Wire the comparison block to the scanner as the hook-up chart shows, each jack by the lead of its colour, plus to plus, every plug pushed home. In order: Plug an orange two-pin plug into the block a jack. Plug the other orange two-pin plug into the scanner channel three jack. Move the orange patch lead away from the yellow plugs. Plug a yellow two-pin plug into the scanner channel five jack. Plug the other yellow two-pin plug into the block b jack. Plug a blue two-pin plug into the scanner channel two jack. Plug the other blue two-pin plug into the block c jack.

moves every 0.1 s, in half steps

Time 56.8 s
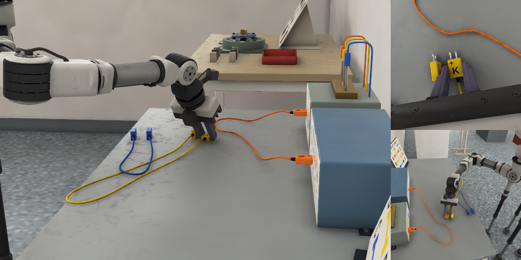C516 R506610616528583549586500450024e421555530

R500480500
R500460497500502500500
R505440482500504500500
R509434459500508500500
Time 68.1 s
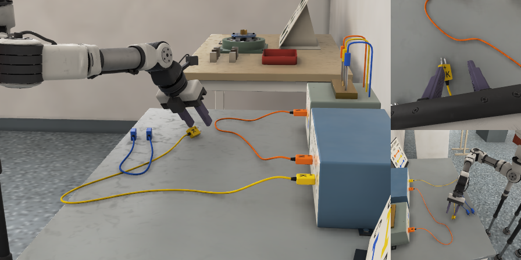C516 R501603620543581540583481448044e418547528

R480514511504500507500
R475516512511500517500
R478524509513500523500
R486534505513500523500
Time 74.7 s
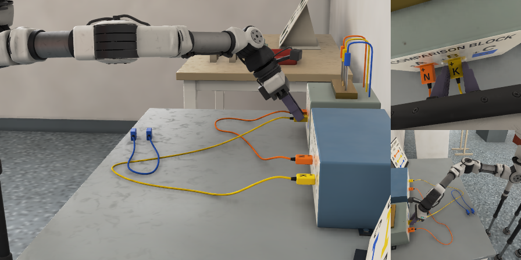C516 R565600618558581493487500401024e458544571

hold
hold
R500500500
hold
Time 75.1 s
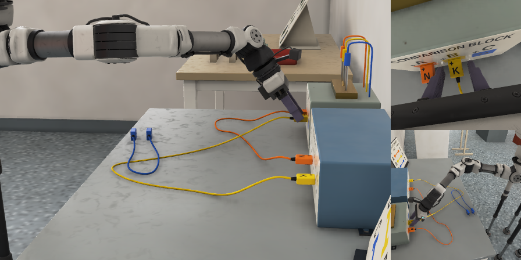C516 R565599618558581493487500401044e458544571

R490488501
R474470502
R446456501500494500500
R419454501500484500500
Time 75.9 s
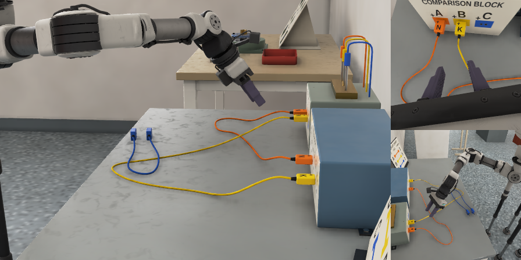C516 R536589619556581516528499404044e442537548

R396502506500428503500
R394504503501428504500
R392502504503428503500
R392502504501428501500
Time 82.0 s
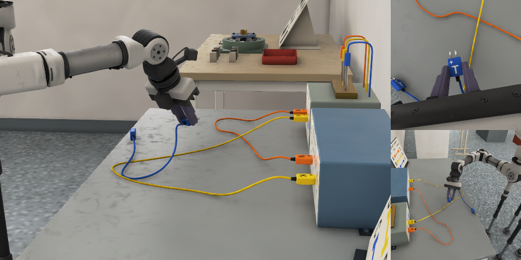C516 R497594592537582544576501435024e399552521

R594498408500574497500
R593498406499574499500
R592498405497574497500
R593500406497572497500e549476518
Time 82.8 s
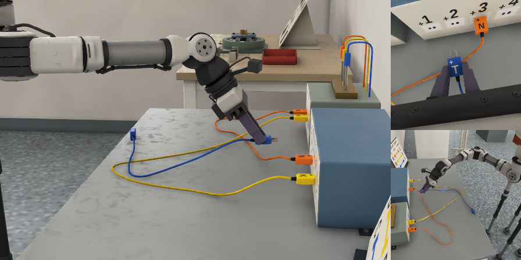C516 R537596556558581495491501400024e419544529

R572526480
R543518493
R518510499
hold
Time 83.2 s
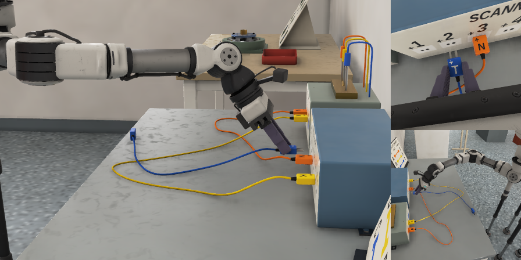C516 R548599553558581493487500401024e427547534

hold
hold
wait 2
R500500503
hold
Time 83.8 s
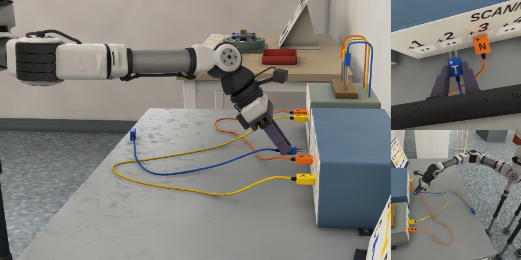C516 R548599553558581493487500401024e427547534

hold
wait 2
R504500499
R509500498
R511500498
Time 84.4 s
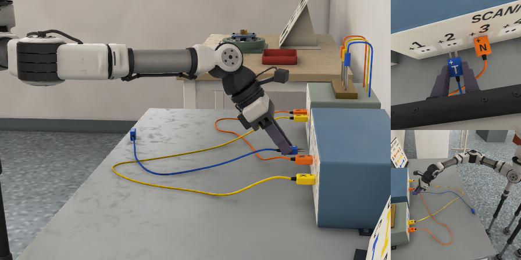C516 R548599553558581493487500401024e428547534

R511500498
R511500498
R511500498499500501500
R511500498
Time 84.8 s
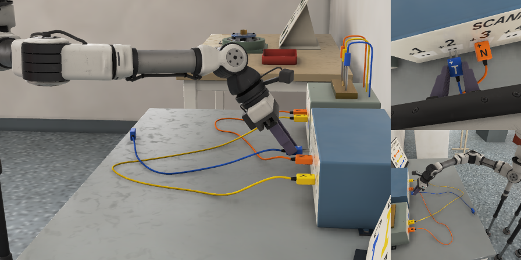C516 R551599553558581492487500401024e430548536

R513500499
R511500498
R513500499
R514498498
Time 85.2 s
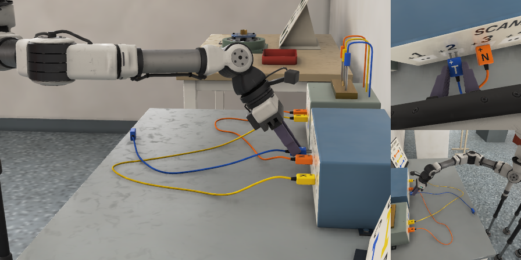C516 R553600552557582492487500401024e432548537

R516498499
R517498498
R520498498
R521498497
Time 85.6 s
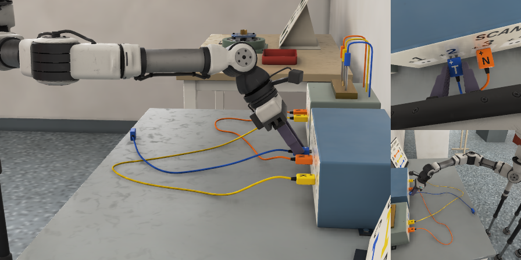C516 R554600552556582492487500401024e434548539

R520500498
hold
hold
R503500500
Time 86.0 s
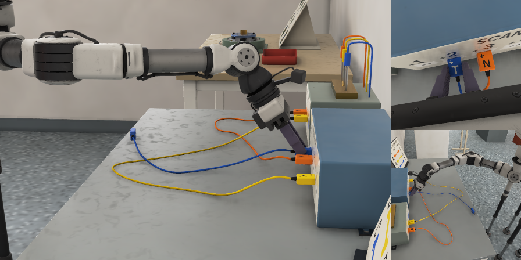C516 R555600552556582492487500401024e435548539

R499498501
R496498501
hold
hold
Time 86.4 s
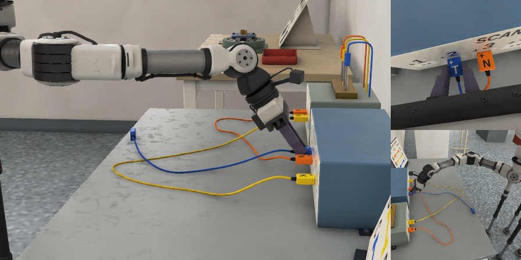C516 R555600552558581492487500401024e434548538

R500498500500500500500
hold
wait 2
R497498500499500499520
hold
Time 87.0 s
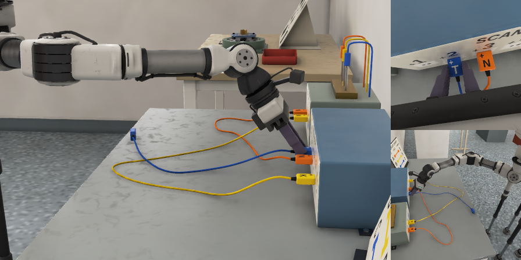C516 R555600552558581492487500401024e434548539

hold
R499498501500500500500
hold
R500500500
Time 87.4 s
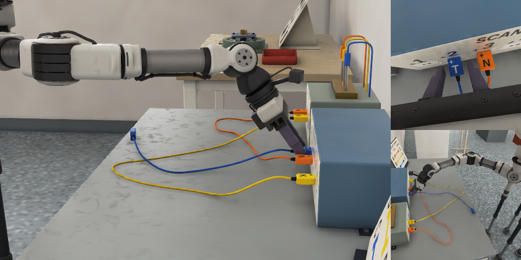C516 R555599552558581492487500401044e434548538

R499500499
R490486501
R477466508
R449452525500494500500
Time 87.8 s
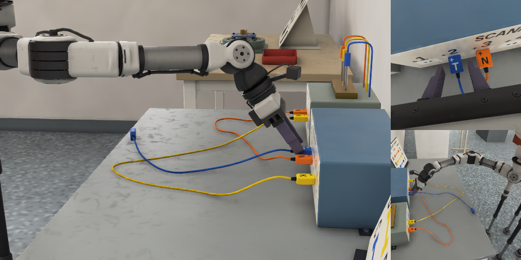C516 R553596553558581492487500401044e432546537

R423452544500486500500
R404464564500468500500
R396480579501446501500
R393492585503432503500
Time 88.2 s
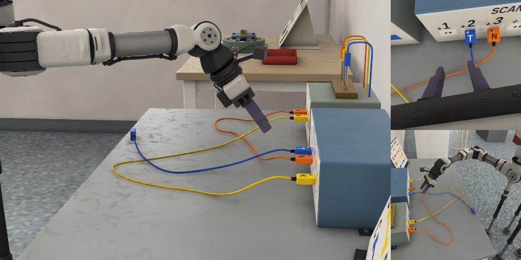C516 R534589565558581504509499400044e417542528

R393498588503428503500
R393500588501428501500
R390502588501426501500
R389502586500426503500
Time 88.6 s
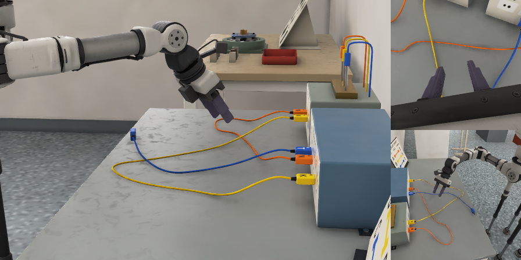C516 R512589583548582532556499417044e404547523

R389500586500426503500
R388500585501426501500
R386500583503426503500
R386500583500426503500
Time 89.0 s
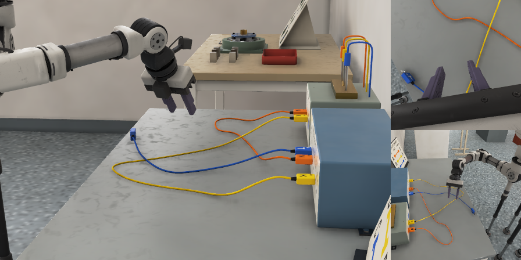C516 R488589600525582551590499456044e400553521

R385502582500426503500
R391510576501438501500
R402520568501454501500
R433532548501474501500
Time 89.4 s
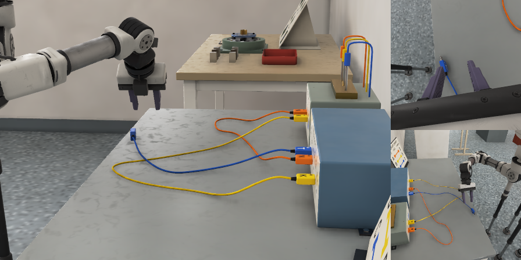C516 R466591616502583556600500498044e401558522

R465538527
R487530509
hold
R500502500
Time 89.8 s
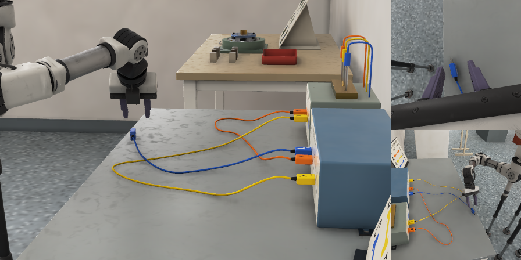C516 R461597619499582557600500502044e400561522

hold
R500500500500498500491
R503514503500496500500
R505530506500494500500
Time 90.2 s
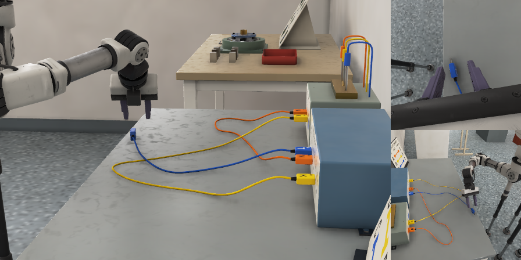C516 R462598620498582557600500504044e401561522

R505542506500494500500
R503544503499496499500
R501530501499498499500
R500512500
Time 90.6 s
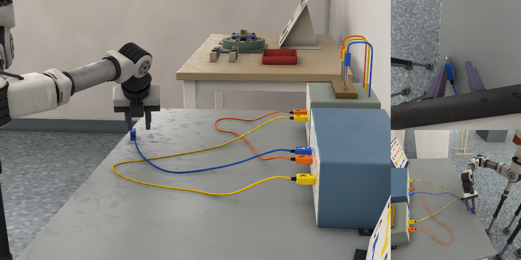C516 R462605620496582556600500507035e402565523

hold
hold
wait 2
R492504500
R483504499e487506498
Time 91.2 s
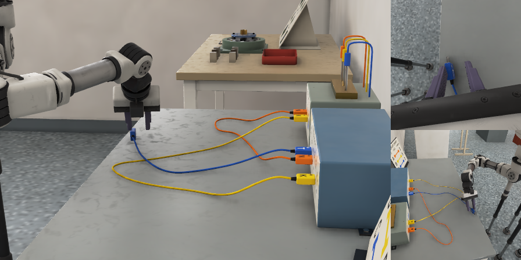C516 R462605620496582556600500507035e402565523

R477506499e482512498
R479510498e482508498
R483514496
R490518495
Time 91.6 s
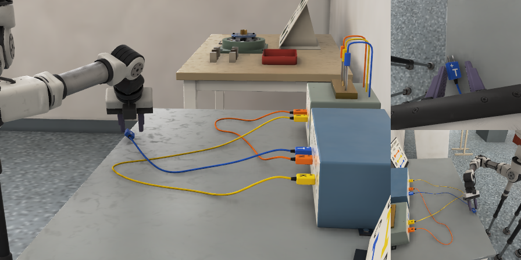C516 R457606620496583556600500507035e398567522

R494520497
R497524497
R499516499
R500506500
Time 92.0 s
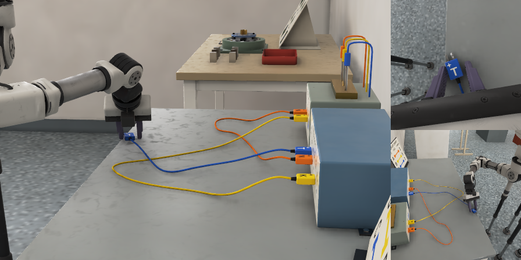C516 R457611619496583556600500507035e396568522

hold
hold
hold
R500500500499500501465
hold
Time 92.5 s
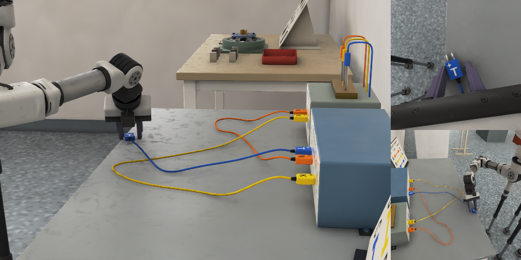C516 R457611619496583556600500507035e397568522

R500500500500500500500
hold
hold
hold
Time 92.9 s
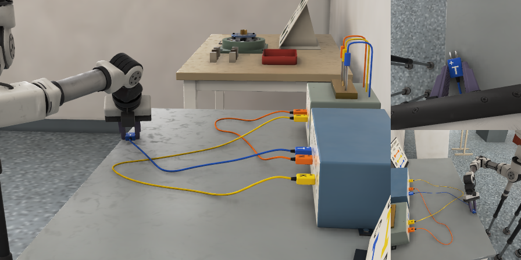C516 R457611619496583556600500507024e397568522

R501488499
R503466500
R516444499500506500500
R538432497500516500500
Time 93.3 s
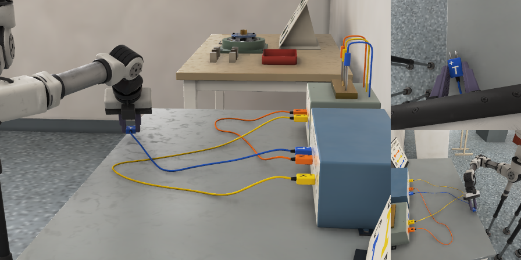C516 R458604619497583556600500505024e398565522

R571440494501534501500
R599462493501554499500
R616480491501568499500
R624492487500572497500
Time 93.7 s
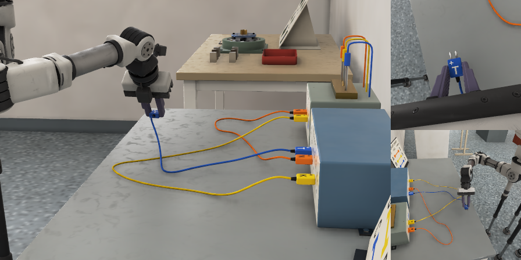C516 R476595618516583554596501471024e404557523

R625498485500574497500
R624498484500574497500
R621498484500574497500e558464525
R620498482500574497500e569472534
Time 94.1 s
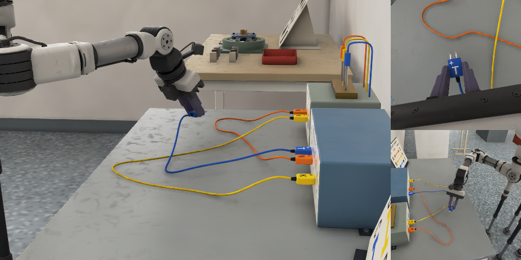C516 R502595614541582539569501427024e416549527

R618498481499576496500
R617498479499576496500
R617504479499574496500
R618504478497574497500
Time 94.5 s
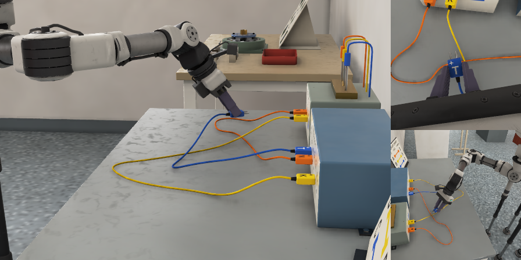C516 R527594610556582513522500403024e432545537

R616510478497564497500
R615522481499544499500
R600528484499526499500
R573528487
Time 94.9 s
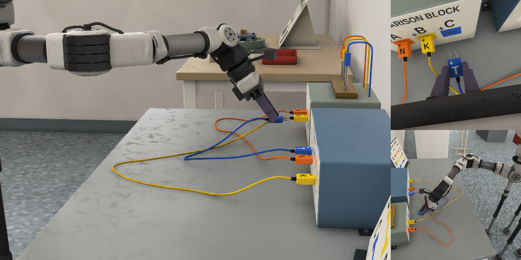C516 R550598607557582493488500401024e448547553

R543518493
R519510496
hold
hold
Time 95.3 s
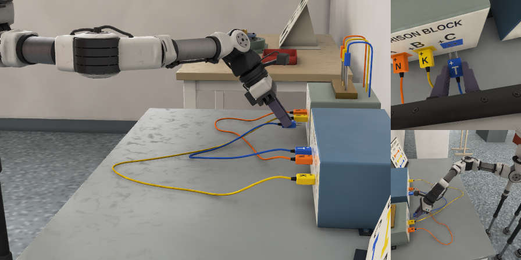C516 R556600606558581492487500401024e450548556

hold
R501500499
R506500497
R510498496
R511498498
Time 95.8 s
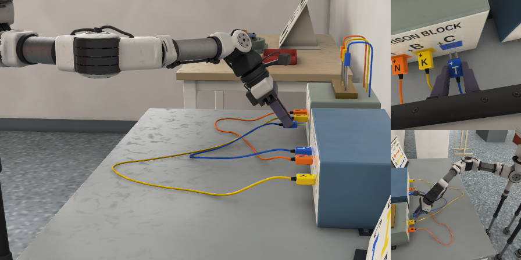C516 R557600605558581492487500401024e451548557

R513498499
R513500499
R511500498
R511500498
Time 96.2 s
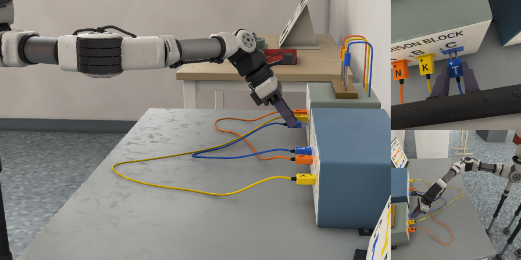C516 R559600605558581492487500401024e452549559

R511500498
R513500499
R513502499
R514502498
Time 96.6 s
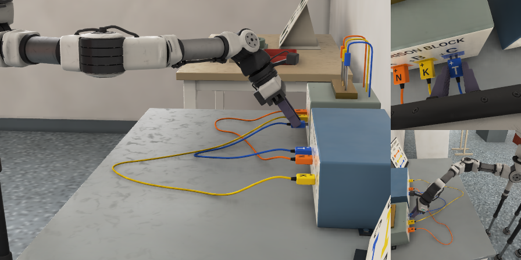C516 R561600605558581492487500401024e453549560

R514502498
R519502496
R521502497
hold
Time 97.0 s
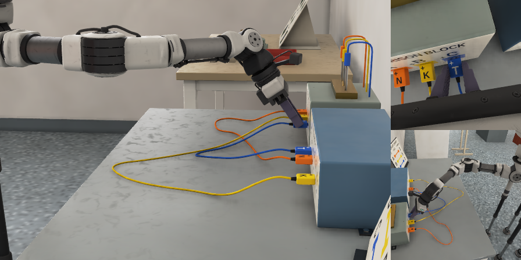C516 R563600604557582492487500401024e454549562

hold
R504502499
R497502500
R496502501
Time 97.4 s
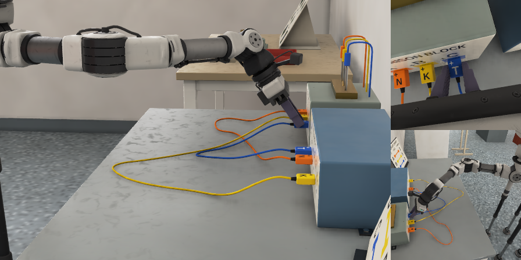C516 R563600604558581492487500401024e454549561

hold
hold
R500500500
hold
hold
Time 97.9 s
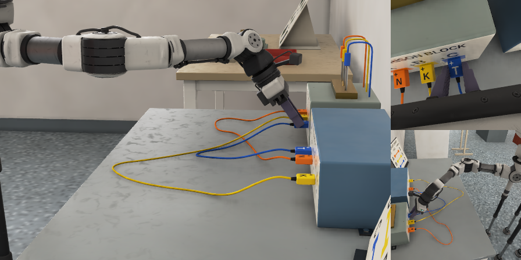C516 R563600604558581492487500401024e454549561

hold
R500500500500500500526
hold
hold
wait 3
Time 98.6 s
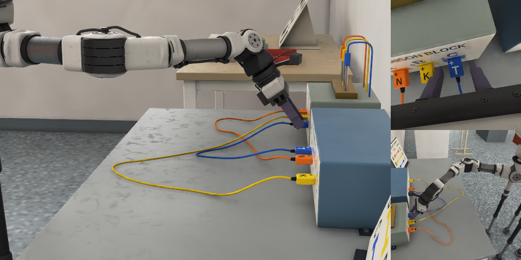C516 R563600605558581492487500401050e454549561

hold
hold
R494492500
R483474502
R466450504
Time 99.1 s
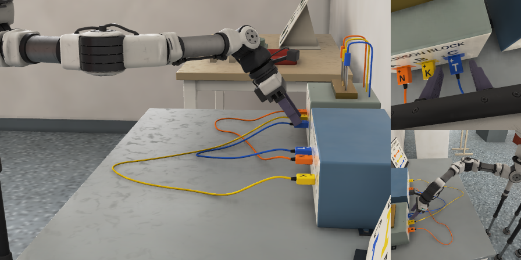C516 R561596605558581492487500401050e453548560

R444426508
R427412510
R416408512
R420420511
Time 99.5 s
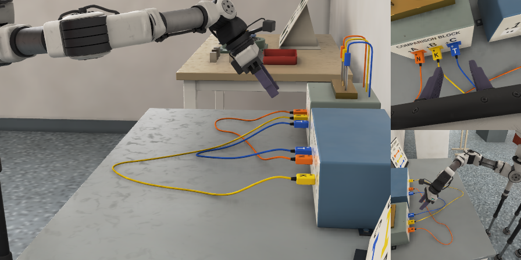C516 R545579607558581492487500401050e446538552

R437442509501500501500
R459466505
R481486504
hold
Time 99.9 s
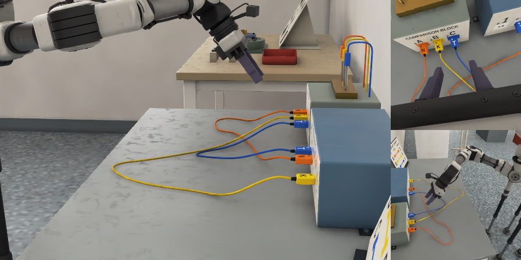C516 R538572608558581492487500401050e442533548

hold
R500500500
hold
hold
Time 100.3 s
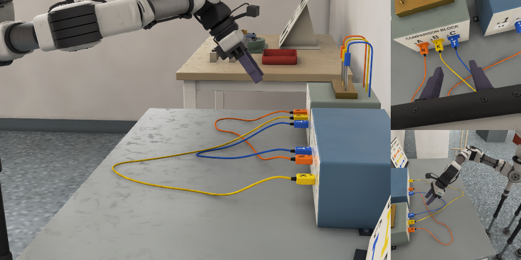C516 R538572608558581492487500401050e442533548

hold
hold
hold
hold
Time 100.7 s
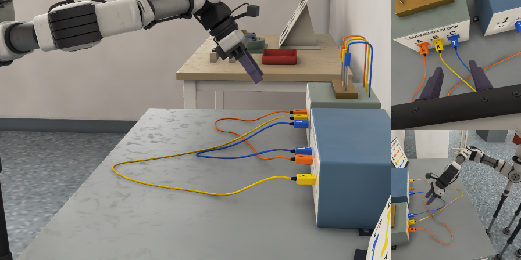C516 R538572608558581493487500401050e442533548

done
